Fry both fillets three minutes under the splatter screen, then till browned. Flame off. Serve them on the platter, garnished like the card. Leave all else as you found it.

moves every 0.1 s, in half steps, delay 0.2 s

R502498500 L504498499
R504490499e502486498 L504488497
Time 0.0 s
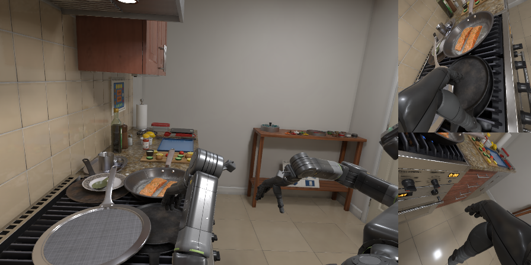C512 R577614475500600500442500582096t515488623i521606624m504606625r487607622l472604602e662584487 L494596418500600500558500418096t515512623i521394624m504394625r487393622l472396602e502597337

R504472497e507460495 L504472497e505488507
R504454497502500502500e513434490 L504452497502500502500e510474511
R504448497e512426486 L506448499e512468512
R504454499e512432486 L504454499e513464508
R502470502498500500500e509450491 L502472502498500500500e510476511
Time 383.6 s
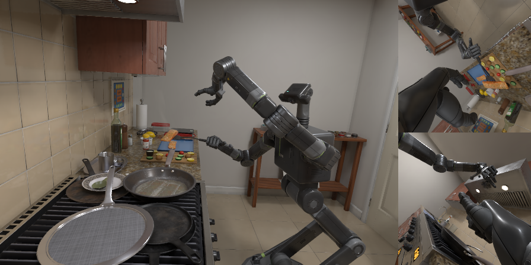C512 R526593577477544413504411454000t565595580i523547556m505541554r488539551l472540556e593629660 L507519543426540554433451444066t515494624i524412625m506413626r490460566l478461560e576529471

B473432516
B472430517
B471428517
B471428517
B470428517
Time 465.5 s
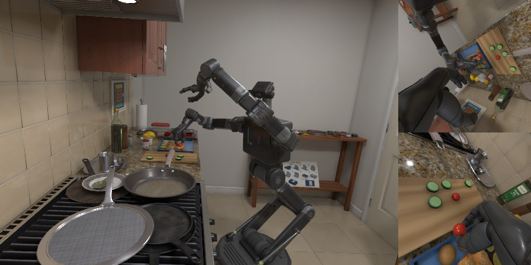C512 R473605650500600500423500437013t515526624i515565625m506544564r490541558l479541552e528582730 L485519572415540535448451430066t515494624i524412625m506413626r490460566l478461560e570529521

R463498615500504500500i500497499m500500503r500500503
R463498615t501507499i501495499r500500502l501500502
R464498617502504500500t501509498i501493498r500501500l501500500
R462496617502504500500t501509498i501492498m500500498r500501498l500501499
R463496615500504502500i501491498l500501498
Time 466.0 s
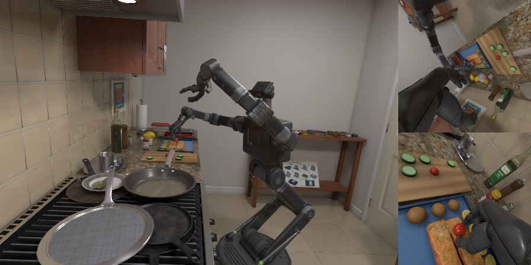C512 R463605679500600500421500439014t515526624i515566625m506544567r490542560l478540554e541575741 L485519572415540535448451430066t515494624i524412625m506413626r490460566l478461560e570529521

R464496617500504502500m500500497r500501497l500501498
R464498617m500501498
R465506611502504500500
R475532585
R484556555
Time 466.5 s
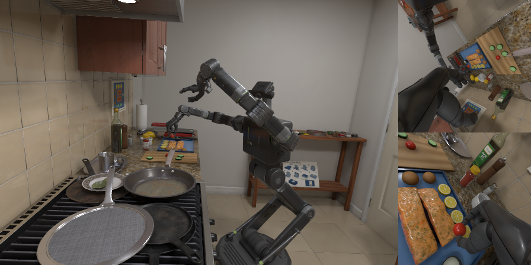C512 R454605708500600500419500441013t515527624i515566625m506544564r490543557l478542552e545572743 L485519572415540535448451430066t515494624i524412625m506413626r490460566l478461560e570529521

R496560525
R499542508
R502520498
R504506497
hold
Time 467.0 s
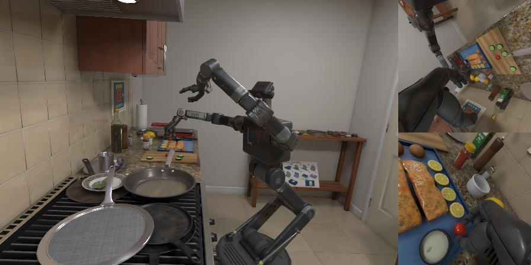C512 R450616721500600500418500442013t515527624i515566625m506545563r490543556l478542551e544574743 L485519572415540535448451430066t515494624i524412625m506413626r490460566l478461560e570529521

hold
hold
R502498498t500504499i500496499
R504498497498500500500t500501500i500500501
R504496497t500499500i500501500
R504490497t500499500i500502500
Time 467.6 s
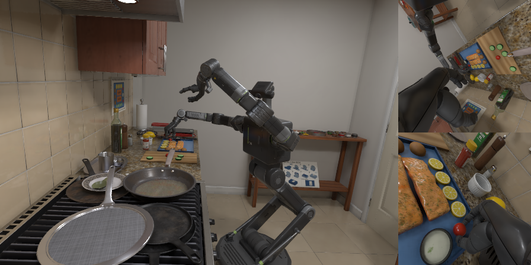C512 R450617721500600501418500442014t515527624i515566625m506545563r490543556l478542551e545574743 L485519572415540535448451430066t515494624i524412625m506413626r490460566l478461560e570529521

R503460493t500498500i500502499
R503428481500498500500t500497500i500503500
R506428446500490500500t500492500i500509500m500499504r500498503l500499501
R510454407500482500500t500489500i500511500m500500506r500499503l501497503e471506484
R510480383500476500500t500492500m500500506r500497504l501498505e469510481
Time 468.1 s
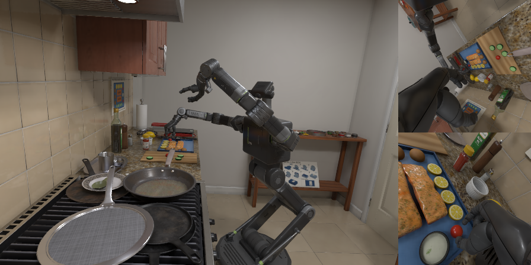C512 R450611720500600499418499442018t515524624i515569625m506545563r490543556l478542551e544574743 L484519572415540535448451430066t515494624i524412625m506413626r490460566l478461560e570529521

R511492379500476500500m500500506r500499505l500500504
R511498377500476500500m500499505l500500503
R513498376500476500500r500500504l501499502
R511496377500476500500r500500502l501499502
R513496376500476500500m500500501r500500502l500500502
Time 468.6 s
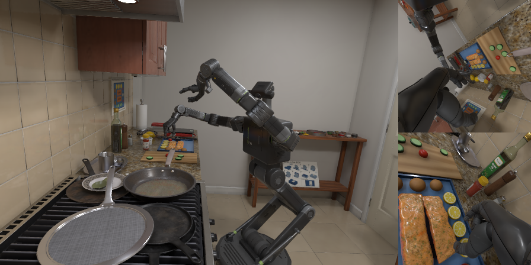C512 R452605694500600500430500428033t515514624i515580625m506544572r490540563l478540557e537577738 L485519572415540535448451430066t515494624i524412625m506413626r490460566l478461560e570529521

R511496375500476500500
R511496377500476500500
R511498375498474500500e448514439
R511498379498476500500
R513496378500476500500
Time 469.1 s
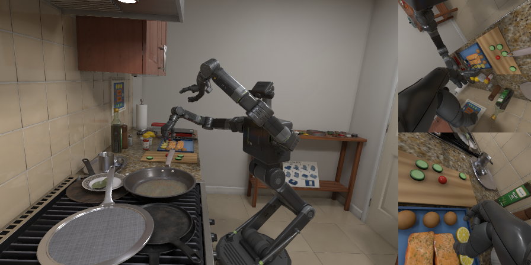C512 R454605663500600500446500416033t515514624i515580625m506544574r490540566l478539559e524583726 L485519572415540535448451430066t515494624i524412625m506413626r490460566l478461560e570529521

R513496378500476500500
R511498377500476502500
R512502381500476502500
R510518407500482502500
R507532438498488500500
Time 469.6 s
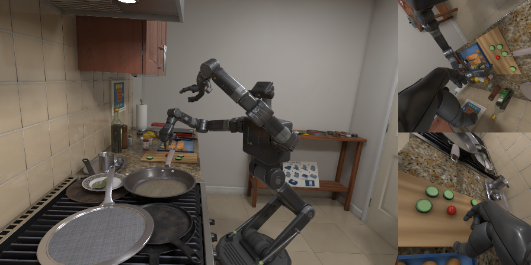C512 R456605634500600500465500406033t515514624i515580625m506544574r490540566l478539559e512585708 L485519572415540535448451430066t515494624i524412625m506413626r490460566l478461560e570529521

R506530473
R503514491
hold
R502498500
hold
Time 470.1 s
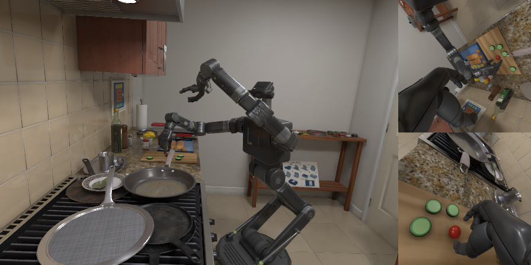C512 R457610620500600500474500403033t515514624i515580625m506544574r490540566l478539559e508588698 L485519572415540535448451430066t515494624i524412625m506413626r490460566l478461560e570529521

R504504497t500506500i500494500
R506516497t500511500i500489500
R506524499502498500500t500512500i500488500
R504522499t500501500i500498500
R502514500t501505499i501494499m500500498r500500499l501500499
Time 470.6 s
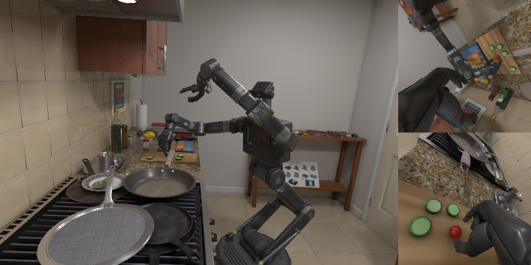C512 R457612619500600499474500403025t515519624i515575626m506544574r490540566l478539559e509589698 L485519572415540535448451430066t515494624i524412625m506413626r490460566l478461560e570529521

R502508500t500502500i500496500m500499500r500500501l501500500
Rt500503500m500500501r500500501
R502500500t501500500i500499500m500500501
Rt501504499i501495498m500500498r500500498l500500499
Rt501507499i501492498m500500497r500500497l500500497
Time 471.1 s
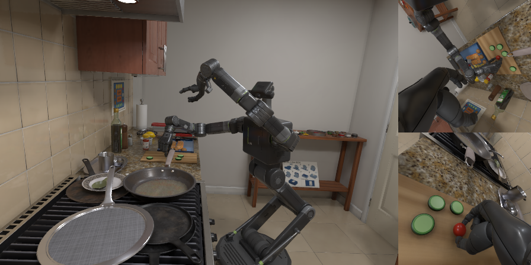C512 R457616619500600500475500403015t515525624i515568626m506543574r490540566l479539559e509590698 L485519572415540535448451430066t515494624i524412625m506413626r490460566l478461560e570529521

R504500499i501493498m500500497r500500497
Rt500508499i500493499m500500497r500500497l501500497
R504484501i501492498m500500497r500500497
R503454504500502500500m500500497r500500497l501501498e496476503
R508436523500506502500i501492498m500500497r500500497l500500498
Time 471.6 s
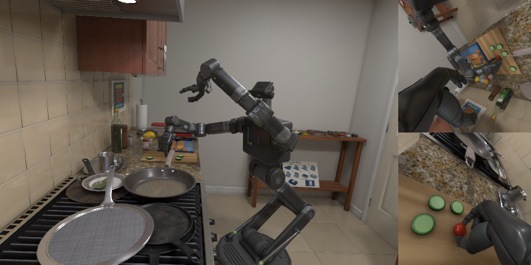C512 R457616619500600500475500403013t515526624i515566625m506543570r490540562l479539556e509591699 L485519572415540535448451430066t515494624i524412625m506413626r490460566l478461560e570529521

R516440560500510502500
R524464591500516500500m500500497r500501497l500500498
R527482609500518500500
R528496611500520498500m500500497
R526498613500520500500m500501498r499501499l500501499
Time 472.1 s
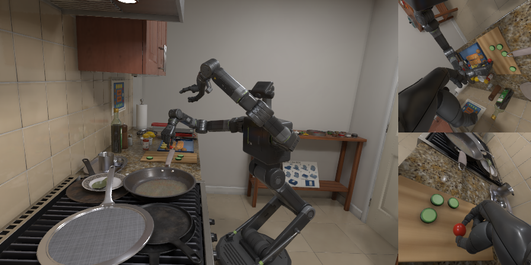C512 R460605632500600500467500406013t515526624i515565625m507544566r491541558l479539553e512586707 L485519572415540535448451430066t515494624i524412625m506413626r490460566l478461560e570529521

R528496613500520500500
R528496613500518500500
R529498611500518498500m500501499r500501499l500501499
R528498611500520498500
R528496613502520500500
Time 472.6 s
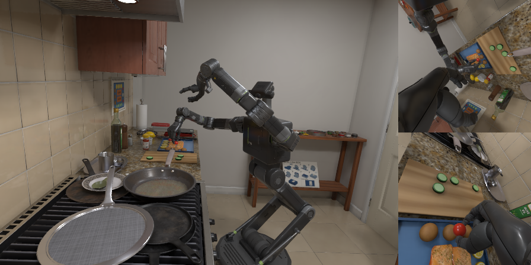C512 R466605660499600500452499412014t515526624i515565625m507545563r490542557l479541552e528582730 L485519572415540535448451430066t515494624i524412625m506413626r490460566l478461560e570529521

R528496613502520500500
R528496611500518500500
R528498611500518500500
R528498613500520500500e588436529
R528498611500520500500
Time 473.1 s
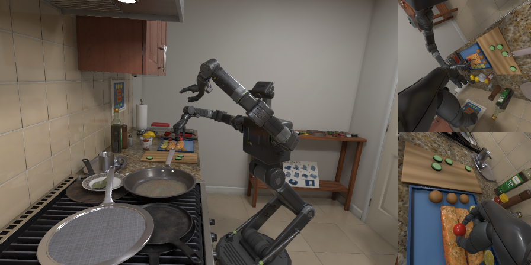C512 R473605688500600500438500421014t515526624i515565625m507545562r490542556l478541551e550569745 L485519572415540535448451430066t515494624i524412625m506413626r490460566l478461560e570529521

R528498611500520500500
R528504611502520500500
R522522592502516500500
R516550562502510500500
R509562529
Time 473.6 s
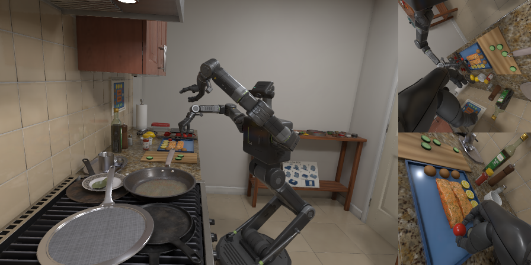C512 R479605715500600500426500433014t515526624i515565625m507545562r490542556l478541551e569555750 L485519572415540535448451430066t515494624i524412625m506413626r490460566l478461560e570529521

R504550510500502500500
R502528500
R502510498
hold
R502498498
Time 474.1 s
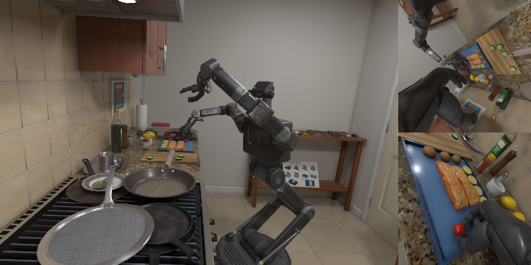C512 R481617721500600500423500436014t515526624i515565625m507545562r490542556l478541551e573555751 L485519572415540535448451430066t515494624i524412625m506413626r490460566l478461560e570529521

hold
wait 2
Rt500504499i500497499
Rt501500500i500499500
R501496496500500498500t500499500i500501500
R501490496t500498500i500502500
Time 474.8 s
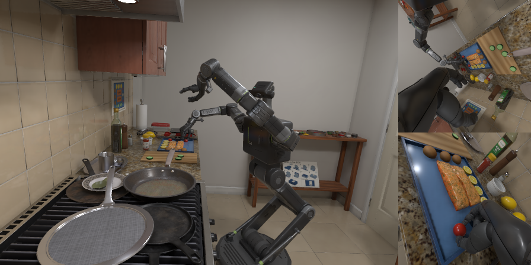C512 R481617721500600500424500436014t515526624i515566625m507545562r490542556l478541551e573555751 L485519572415540535448451430066t515494624i524412625m506413626r490460566l478461560e570529521

R501460492t500498500i500502500
R499430482t500497500i500503500
R500430445t500492500i500508500m500499504r500500503l500500502
R500456407t500488500i500514500m500498507r500499504l500499503
R500482381t500488500i500513500m500499508r500497504l501498506
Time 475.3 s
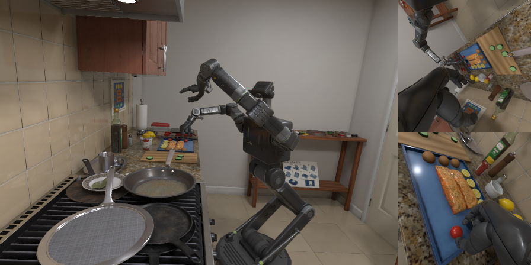C512 R481611720501600500423500436019t515523624i515569625m507545562r490542556l478541551e573554750 L485519572415540535448451430066t515494624i524412625m506413626r490460566l478461560e570529521

R497492375m500500506r500499505
R497498375m500500505r500499504l500500503
R497498375r500501503l500500502
R499498375r500500502l500500502
R498496373r500500502
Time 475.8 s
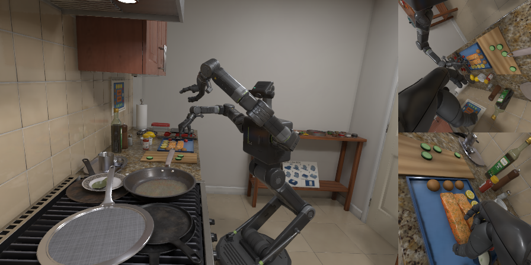C512 R480605694501600500424501435039t514509624i515584625m507544572r490540563l479540557e564557749 L485519572415540535448451430066t515494624i524412625m506413626r490460566l478461560e570529521

R498498373
R496498373r500500501
R498498373e395580423
R499496375
R501496374
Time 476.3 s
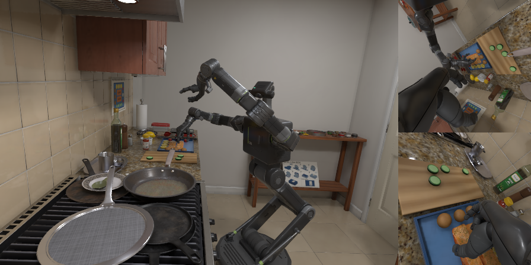C512 R479605663501600500424501436040t515509624i515584625m507543574r490540566l478540559e541577740 L485519572415540535448451430066t515494624i524412625m506413626r490460566l478461560e570529521

R499498377
R499504377
R500510385
R501530415
R502546451
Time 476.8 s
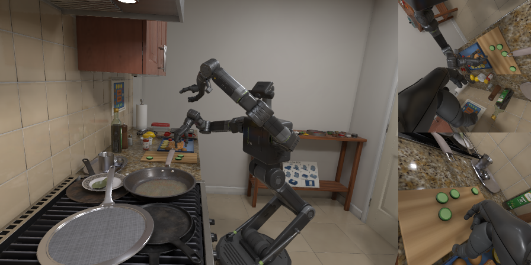C512 R477605633501600500423501436040t515509624i515584625m507543574r490540566l478540559e518590716 L485519572415540535448451430066t515494624i524412625m506413626r490460566l478461560e570529521

R503540483
hold
hold
hold
hold
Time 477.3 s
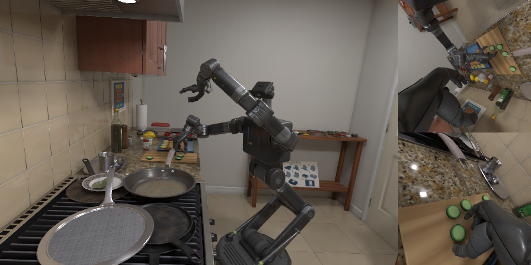C512 R477613621501600500423501436040t515509624i515584625m507543574r490540566l478540559e514595707 L485519572415540535448451430066t515494624i524412625m506413626r490460566l478461560e570529521

R500506500500500502500t500505500i500494500
R500514500t500511500i500488500
R500514500t500511500i500488500
R502508500t500510500i500495500
R502504500t500502500i500496500
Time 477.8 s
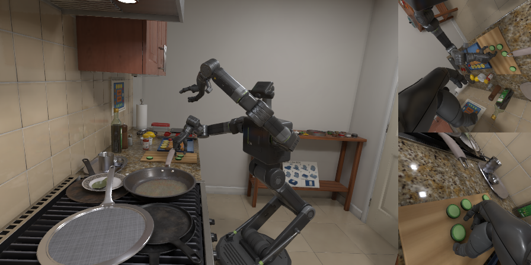C512 R477614621500600500423500436032t515513625i515578625m507543574r490540566l478540559e515595707 L485519572415540535448451430066t515494624i524412625m506413626r490460566l478461560e570529521

R502502500t500498500i500499500
R502502500t501502499i501494499m500500499r500500499
Rt501507499i501492499m500500497r500500497l501500497
hold
R502502500t501508499i501492499m500500497r500500497
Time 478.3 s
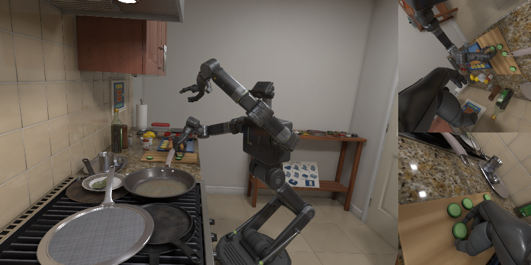C512 R477616621500600500424500436023t515519624i515572625m507543574r490540566l478540559e515596708 L485519572415540535448451430066t515494624i524412625m506413626r490460566l478461560e570529521

Rt501508499i501491499m500500497r500500497l500500498
R502498502i501491498m500500497l500500498
R505472505500498500500t501509498m500500497r500500497l500501498
R504442515
R508434549500492500500m500500497r500501497l500501498
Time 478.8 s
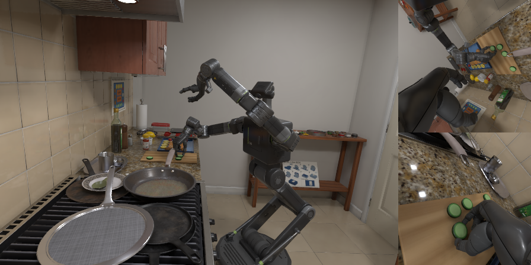C512 R477616621500600500424500436021t515521624i516570625m507544569r490540561l479540555e515596708 L485519572415540535448451430066t515494624i524412625m506413626r490460566l478461560e570529521

R514452587500486500500
R518478613500480500500m500500497l500501498
R517490621500478500500m500501498r499501498l500501498
R515496621500478500500
R515498621500480500500
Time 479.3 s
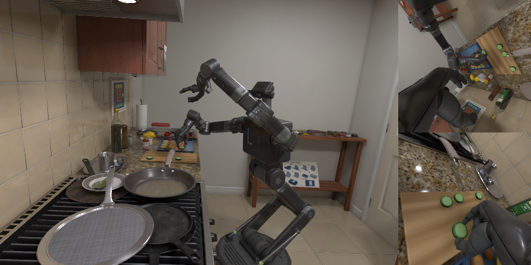C512 R479605635500600500429500429020t515521624i516569625m507544565r490541557l478541552e521590720 L485519572415540535448451430066t515494624i524412625m506413626r490460566l478461560e570529521

R517498621500480500500m500501499r500502499
R517498621502478498500
R517498621502478500500
R515498621500478500500e593400538
R515496623500480500500e583418525
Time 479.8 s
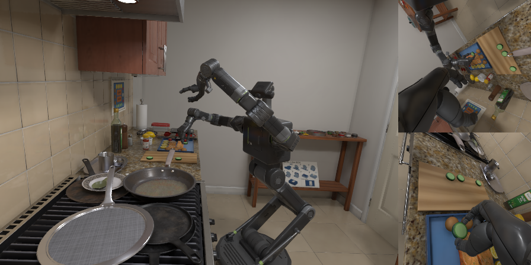C512 R482605666500600500443500418021t515521624i516569625m507545563r490543555l478542551e545574743 L485519572415540535448451430066t515494624i524412625m506413626r490460566l478461560e570529521

R517496621500480500500
R517500621500478500500
R516508613500478500500
R512534587500482500500
R508558553502488500500
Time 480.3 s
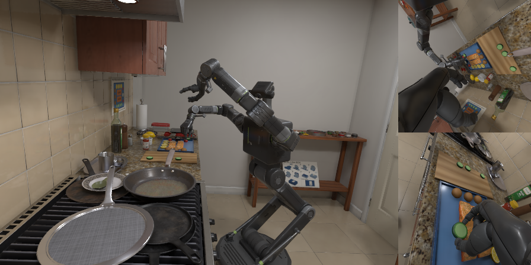C512 R486605696499600500458499409021t515521624i516569625m507545562r490543555l478542551e564556749 L485519572415540535448451430066t515494624i524412625m506413626r490460566l478461560e570529521

R506562523
R503544508
R502522500
R502506498
hold
